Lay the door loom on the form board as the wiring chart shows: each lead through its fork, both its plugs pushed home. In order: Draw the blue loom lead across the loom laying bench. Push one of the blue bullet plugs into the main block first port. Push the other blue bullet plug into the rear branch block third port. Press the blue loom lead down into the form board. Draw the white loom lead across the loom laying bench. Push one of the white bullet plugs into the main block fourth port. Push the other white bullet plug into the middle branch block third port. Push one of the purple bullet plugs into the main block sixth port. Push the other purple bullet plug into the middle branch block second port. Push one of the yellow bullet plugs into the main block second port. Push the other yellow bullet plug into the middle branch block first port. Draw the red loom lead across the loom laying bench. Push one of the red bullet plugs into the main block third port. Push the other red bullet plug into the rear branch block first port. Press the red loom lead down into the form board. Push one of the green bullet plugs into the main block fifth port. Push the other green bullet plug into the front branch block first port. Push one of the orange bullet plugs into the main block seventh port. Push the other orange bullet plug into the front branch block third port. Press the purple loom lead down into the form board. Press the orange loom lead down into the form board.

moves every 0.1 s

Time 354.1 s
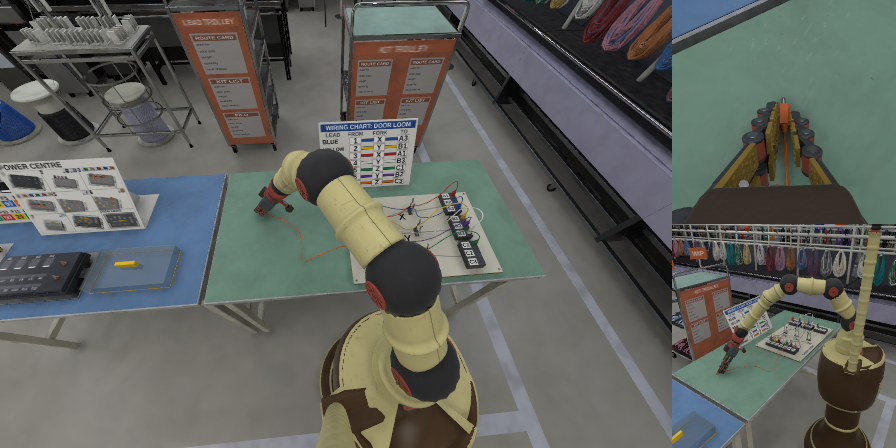C557 R420714410448583521539501592012e496582332 E487557

hold
hold
R503491499500500497500
R502482499498501493500
R501469499496503490500
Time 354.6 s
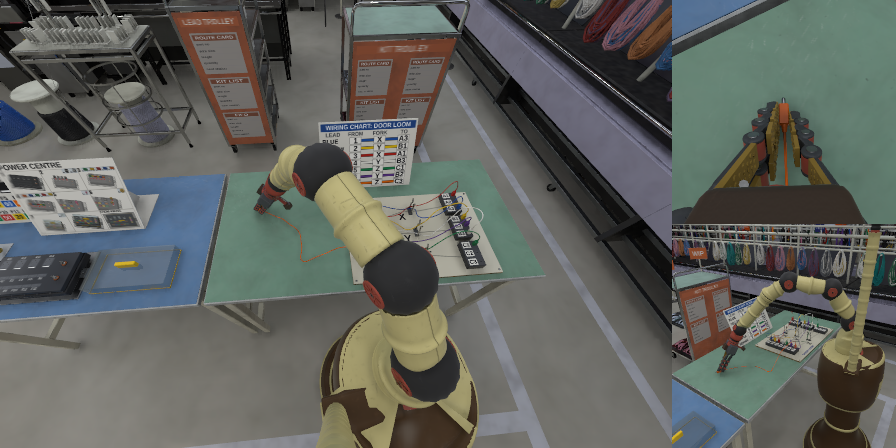C557 R420710410453586520540500592011e495579332 E487557

R501462497495505487500
R509458495494511486500
R521460491493519487500
R532464486492526488500
R543468482493532490500
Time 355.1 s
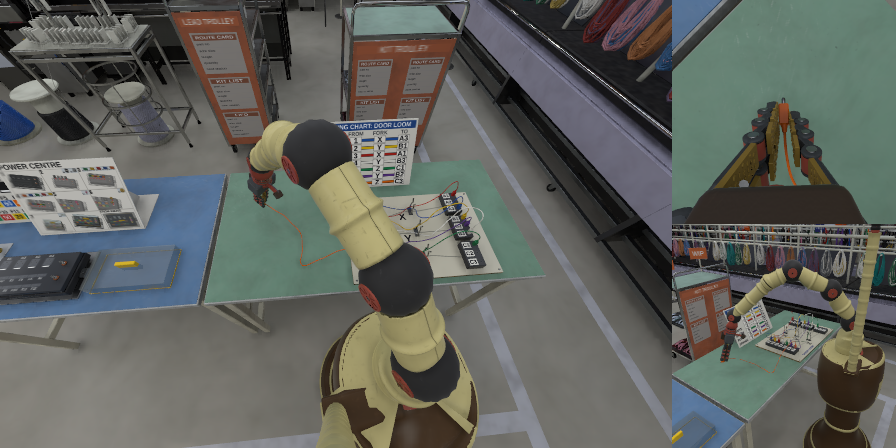C557 R429691406478596519565500576011e495563326 E487557

R551473479493535492500
R555478476494537495500
R557481475494537496500
R558483474494538497500
R560484473494538498500
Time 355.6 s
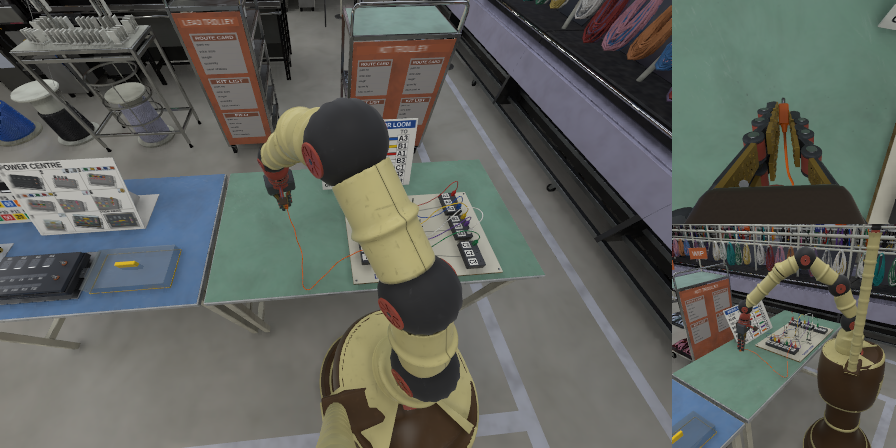C557 R456682394496598517598501521011e504548315 E487557

R561484472496539499500
R562483471498539499500
R562482470501540499500
R562482469505540497500
R562482468509540494500
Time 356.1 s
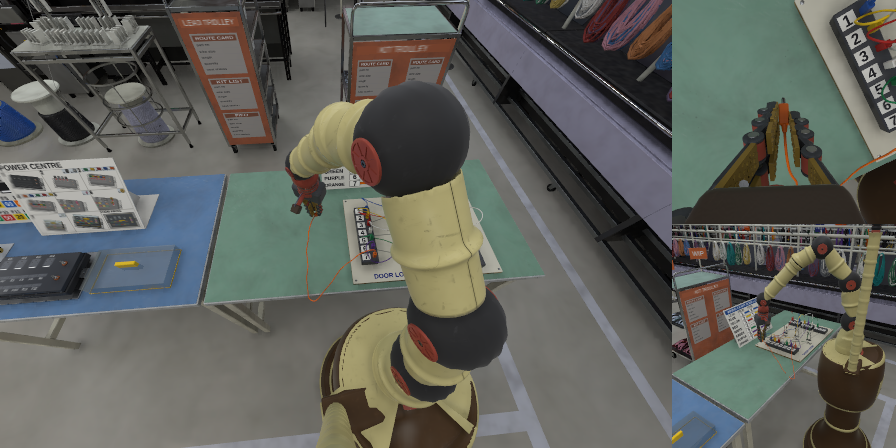C557 R486674379509598518589501454011e518537300 E487557

R562483468511539492500
R563484469511539489500
R564486471510538487500e509494483
R566489474508536487500e506497492
R568493478506534488500e506500501
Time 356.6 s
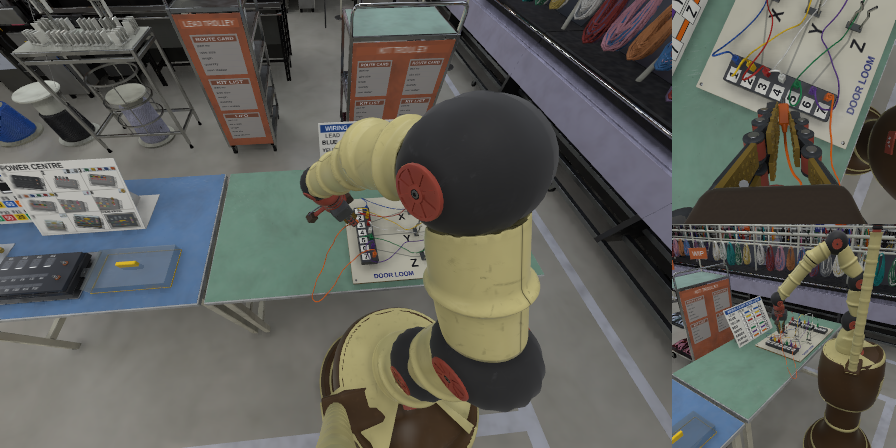C557 R518668365539590519543501410011e526531287 E487557

R570501483504532490500e506504510
R569508488502529491500e505507520
R568515492501526493500e506510528
R566520494501523494500
R565522494501519495500
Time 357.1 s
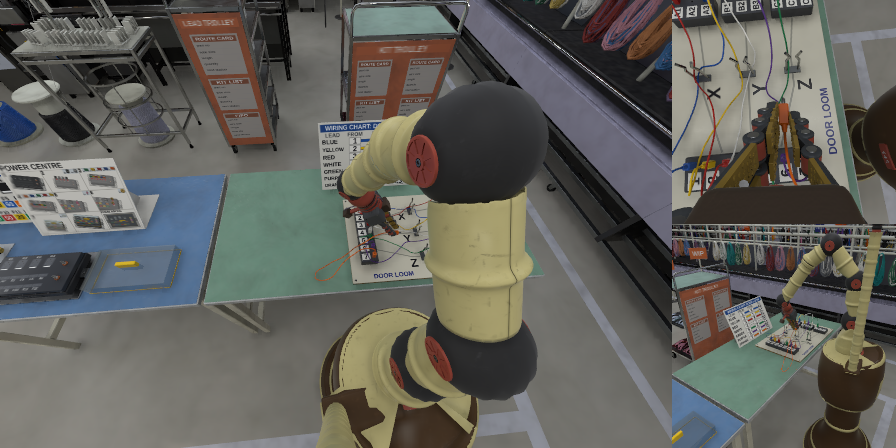C557 R548674359553585500501500400011e531534296 E487557

R563521493501515496500
R560518492502512498500
R557516491502509499500
R551513492503507499500
R545511492503505499500
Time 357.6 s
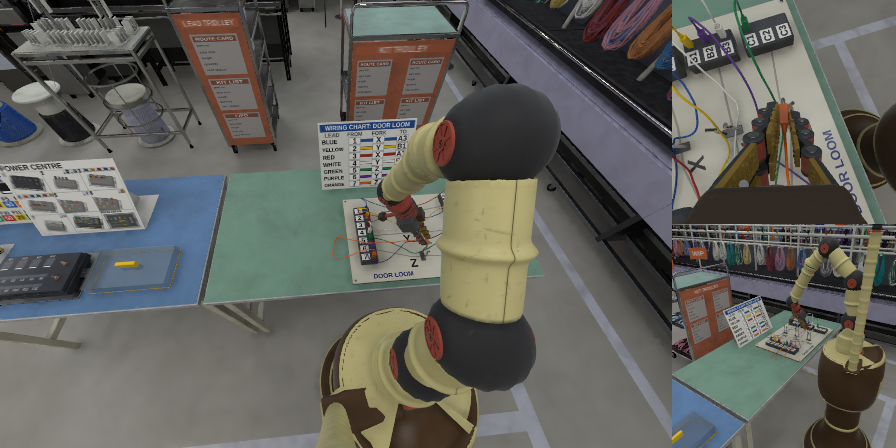C557 R579685355555583491479503402011e541539304 E487557

R539509493503504498500
R533508494503503498500
R523505496
R513502497502500499500
R506500498
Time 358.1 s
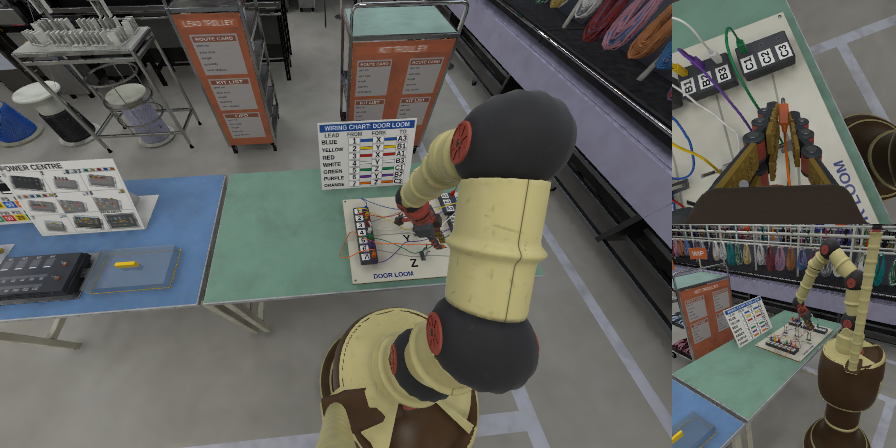C557 R591688353556583492476507403011e547541305 E487557

hold
hold
hold
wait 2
R499499499
R498499499
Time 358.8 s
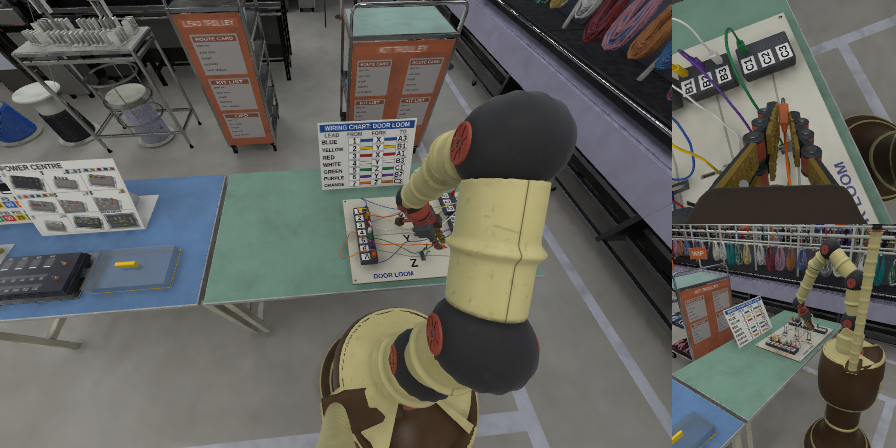C557 R591688353556582492476507403011e547541305 E487557

hold
hold
hold
R503502498
R507506497
R511513496500501501500
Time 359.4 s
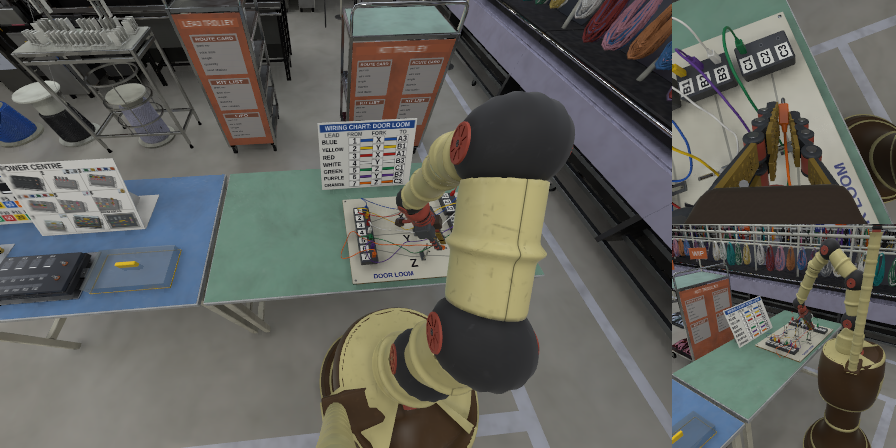C557 R592690353556583492476507403011e548542306 E487557

R514519496501500501500
R515523496501500500500
R516524495e510517518
R518523495502500499500e512516518
R521521493
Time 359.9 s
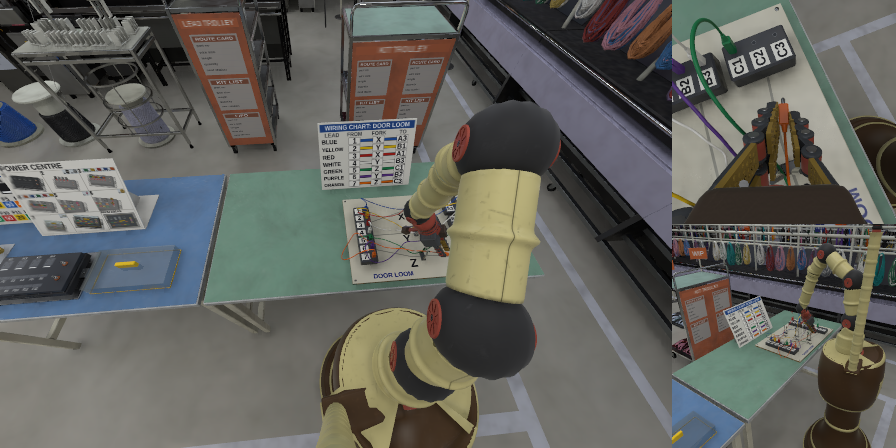C557 R599700351555583492475507403011e553549313 E487557

R526511488
R531500482500499501500
R535489477500497504500
R535485475500495508500
R528484480500494512500
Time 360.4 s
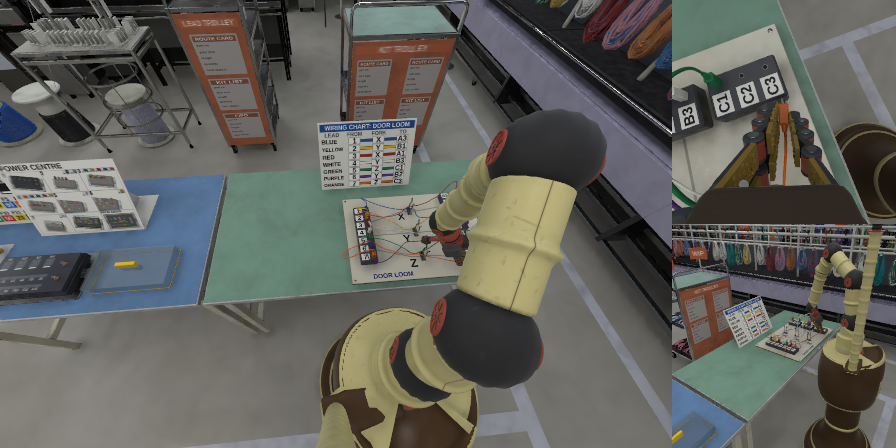C557 R616702342550586495479507403011e564547306 E487557

R520486486500493514500
R516487490500493515500
R515489493500494515500
R514492496500495514500
R513495498500495512500
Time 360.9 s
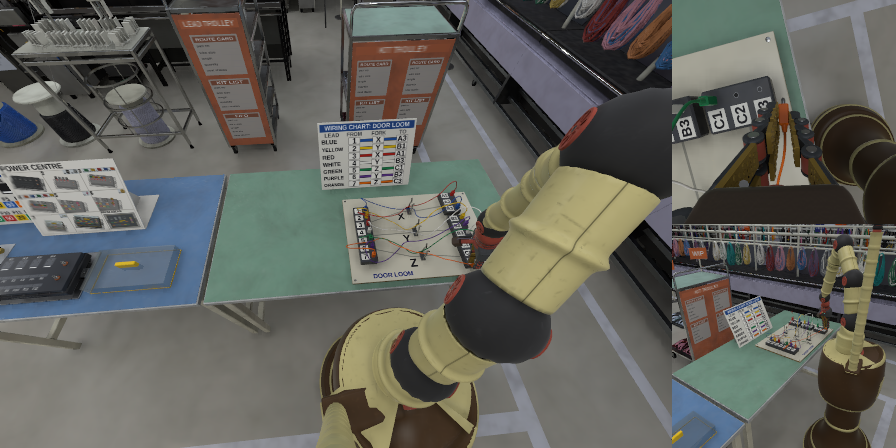C557 R624697337526596500488504401011e576537299 E487557

R512495499500495511500
R511494498500496511500
R514494499500495514500
R519494502500494518500
R524495504500493522500
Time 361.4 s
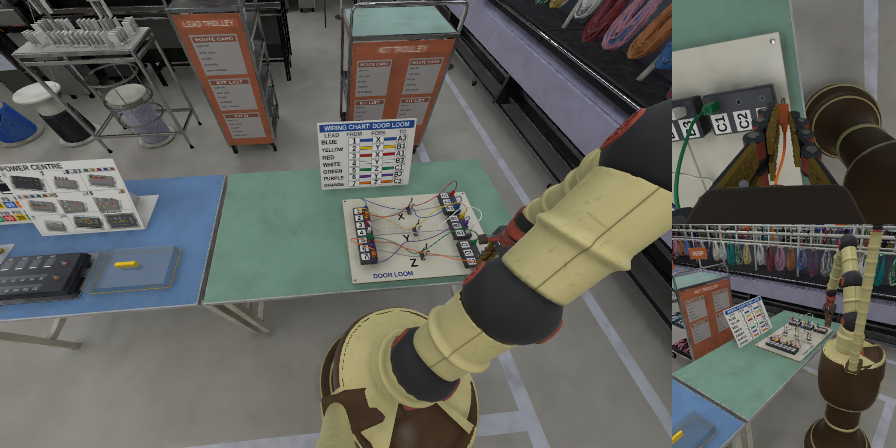C557 R632695338503600502496502400011e587539298 E487557

R529496506499494525500
R533497506499496528500
R537500508499498528500
R539505509499500527500
R536508510499502527500
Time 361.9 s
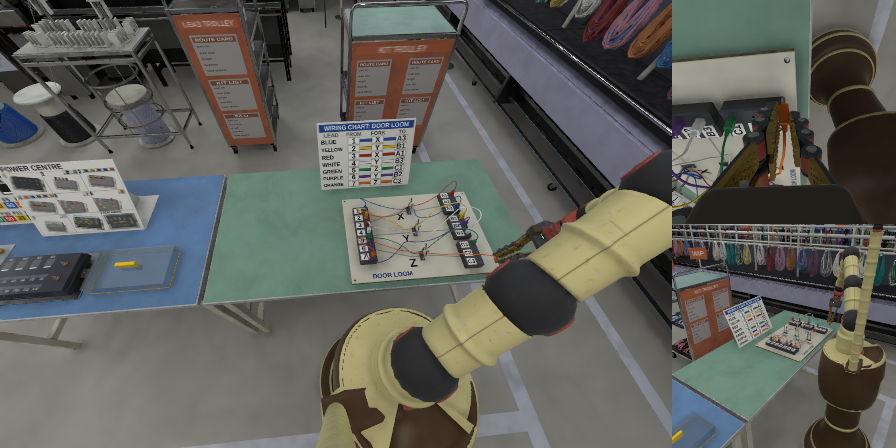C557 R649695342457590500501501400011e613560302 E487557

R531509510499504527500
R515507507500504526500
R491503503500504524500
R473499500500503520500
R468497498500502514500
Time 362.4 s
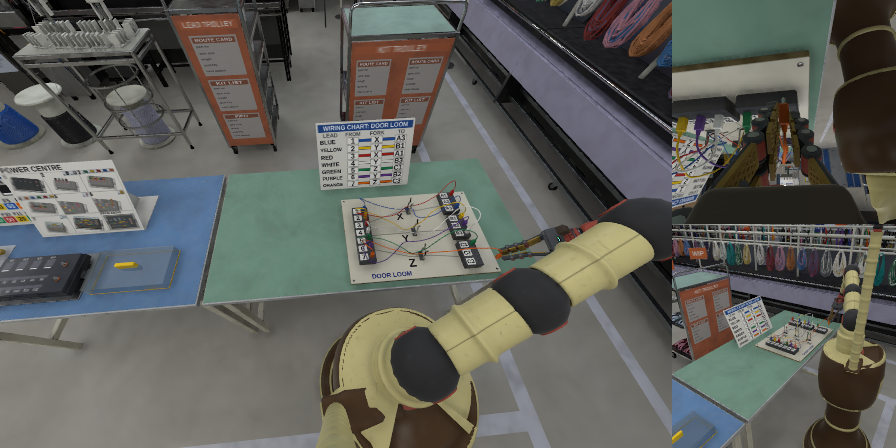C557 R653698345425566504495500400011e631588304 E487557

R472497497500502510500
R476498497500501507500
R481499497500501505500
R487498498500500503500
R493498499500500502500
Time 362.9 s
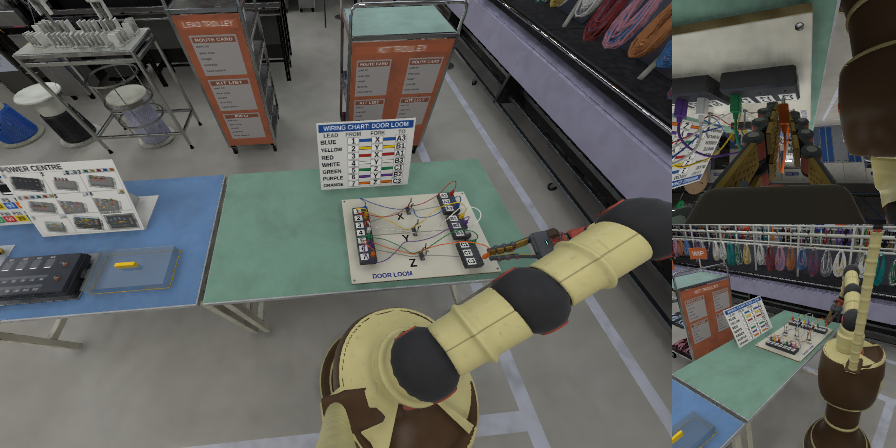C557 R642697345416555506493500400011e631587305 E487557

R496499499
hold
hold
R499498498
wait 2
R498498498
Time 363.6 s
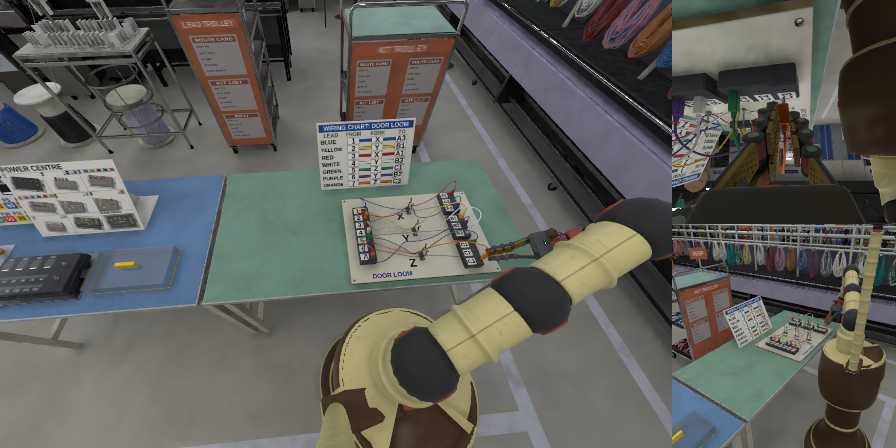C557 R641697345416554506493500400011e631588305 E487557

hold
hold
hold
R499503498
R499507498
R498509498
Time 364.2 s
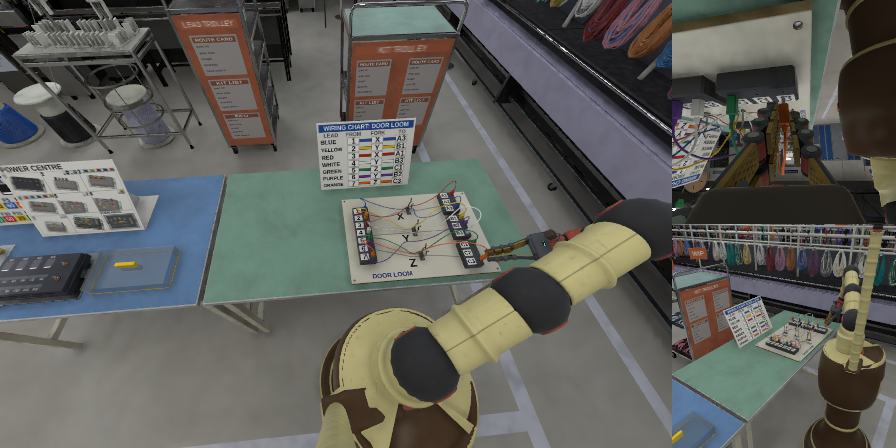C557 R641699345416554506493500400011e632589305 E487557

R497506499
R497504499
R498503499
R498503499
hold
